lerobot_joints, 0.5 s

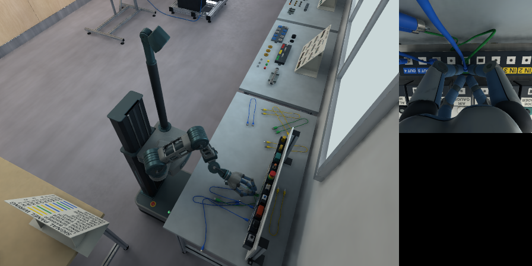R joints 77 -121 57 114 61 -39 20, 620 1 92, 96 -2 -27, 21 70 69, 14, tips 0 -19 157, 19 0 157, 0 14 154, -12 0 154. Torso joints 578. Base. Camera 589 -611 1385, -27 53 -81, 90 44 -1
{"j1.pos": 77.0, "j2.pos": -120.6, "j3.pos": 56.8, "j4.pos": 114.4, "j5.pos": 61.1, "j6.pos": -39.3, "j7.pos": 19.6, "grip.pos": 9, "thumb_x.pos": 0.0, "thumb_y.pos": -19.0, "thumb_z.pos": 156.9, "index_x.pos": 19.3, "index_y.pos": 0.0, "index_z.pos": 157.0, "middle_x.pos": 0.0, "middle_y.pos": 14.2, "middle_z.pos": 154.3, "ring_x.pos": -12.1, "ring_y.pos": 0.0, "ring_z.pos": 153.9, "t1.pos": 578.0, "forward.pos": 0.0, "left.pos": 0.0, "turn_left.pos": 0.0}

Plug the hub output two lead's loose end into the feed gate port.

{"j1.pos": 76.7, "j2.pos": -120.2, "j3.pos": 57.9, "j4.pos": 113.3, "j5.pos": 61.1, "j6.pos": -39.1, "j7.pos": 19.9, "grip.pos": 16, "thumb_x.pos": 0.0, "thumb_y.pos": -22.1, "thumb_z.pos": 156.9, "index_x.pos": 21.5, "index_y.pos": 0.0, "index_z.pos": 157.1, "middle_x.pos": 0.0, "middle_y.pos": 21.7, "middle_z.pos": 157.4, "ring_x.pos": -21.8, "ring_y.pos": 0.0, "ring_z.pos": 157.1, "t1.pos": 578.0, "forward.pos": 0.0, "left.pos": 0.0, "turn_left.pos": 0.0}
